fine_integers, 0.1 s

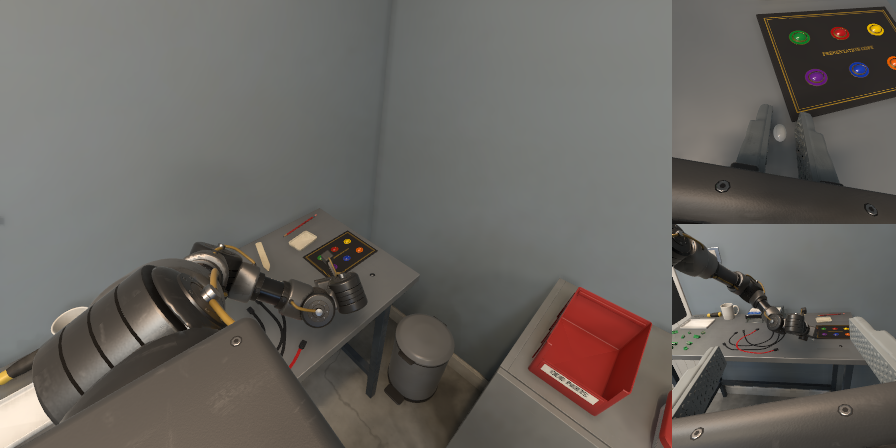R 482 -114 413, -20 98 -7, 97 21 15, 110. L 467 543 34, 30 71 -64, 92 -38 0, 22. Camera 104 67 709, 50 61 -61, 78 -63 0
48155,-11428,41254,-10137,-14545,-11395,11000,46684,54304,3353,-20598,-13795,-9751,2183

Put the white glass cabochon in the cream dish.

48174,-11411,41263,-10135,-14546,-11395,11000,46685,54312,3036,-20830,-13555,-9857,1882
